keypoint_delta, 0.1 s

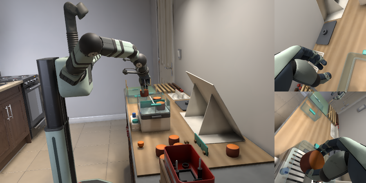R 24 265 1130, 3 100 0, 25 -1 97, 41, tips 13 12 105, 20 66 105, 5 65 105, -9 35 47. L 13 244 1595, 0 100 0, -91 0 41, 16, tips 13 -25 104, 20 -54 105, 5 -53 105, -8 -34 55. Base. Camera 462, -1 23 97, 100 6 0

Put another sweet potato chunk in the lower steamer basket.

R500504499503501515495501486t501512499i499493499m500494499r500500500 L500500498496499503504499499t500500500m500500500r500500499 B500500500
